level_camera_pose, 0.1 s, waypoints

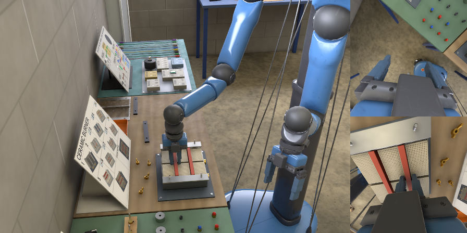R -20 941 1083, 1 100 0, -100 1 -8, 20. L 307 791 779, -15 96 -26, -54 14 83, 94. Base. Camera 1841, -1 56 83, 100 2 0
R495735521501600500400501492020 L577698445485596474446514583094 B500500500

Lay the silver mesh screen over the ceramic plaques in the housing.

R495733521499600500400499492020
